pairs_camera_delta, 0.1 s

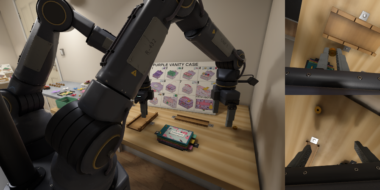R 321 87 544, 7 94 33, -7 34 -94, 100. L 10 87 620, 6 94 33, 29 -34 90, 17. Base. Camera 369, -7 -94 -33

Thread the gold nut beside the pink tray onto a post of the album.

R: position x=+0 y=+0 z=+0 | L: position x=+32 y=+11 z=-40 rotation rx=-0.6 ry=-6.9 rz=-3.1 grip=-7 | base forward=+0 left=+0 turn_left=+0.0
